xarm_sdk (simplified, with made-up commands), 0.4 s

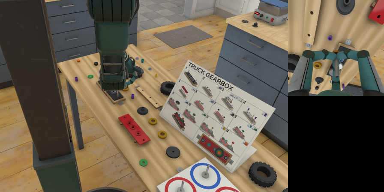R 233 392 81, 1 -1 -100, -100 -9 -1, 3, tips 0 -9 136, 9 5 136, -8 5 136. Base. Camera -57 -584 836, 29 72 -63, 94 -33 5
arm.set_servo_cartesian([233.2, 392.2, 81.1, -179.7, -0.4, -84.6])
arm.set_gripper_position(15)
arm.move_thumb(0.0, -9.1, 135.6)
arm.move_index(8.8, 5.1, 135.8)
arm.move_middle(-8.2, 4.7, 135.8)
base.move(0.0, 0.0, 0.0)

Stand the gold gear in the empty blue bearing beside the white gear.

arm.set_servo_cartesian([182.9, 428.5, 61.1, -180.1, 0.0, -73.9])
arm.set_gripper_position(0)
arm.move_thumb(0.0, -1.3, 129.5)
arm.move_index(-2.2, -1.1, 126.7)
arm.move_middle(2.8, -1.5, 126.6)
